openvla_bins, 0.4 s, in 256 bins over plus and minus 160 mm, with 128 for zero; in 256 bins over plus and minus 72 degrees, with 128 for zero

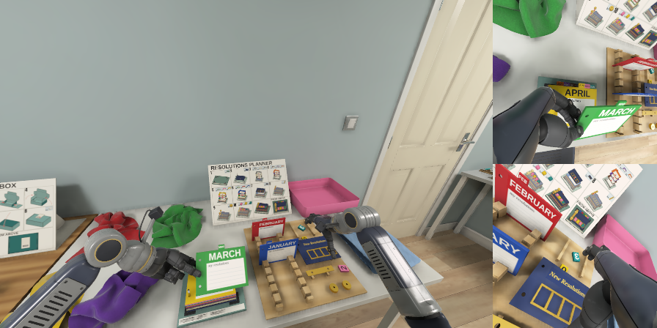R 285 299 648, 0 91 41, -21 -40 89, 96, tips 15 -36 106, 21 130 107, 4 130 108, -12 131 105, -30 123 86. L -141 308 468, 87 49 1, 21 -36 -91, 0, tips 15 -40 124, 24 -55 125, 7 -54 125, -10 -43 56, -22 -42 51. Base. Head -12 24. Camera 614, 0 -91 -41

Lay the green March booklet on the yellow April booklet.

128 128 128 128 128 128 255 128 128 128 128 128 128 128 128 128 128 128 128 128 128 128 103 125 139 89 129 121 0 128 128 128 128 128 128 128 128 128 128 128 128 128 128 128 128 128 128 128 128
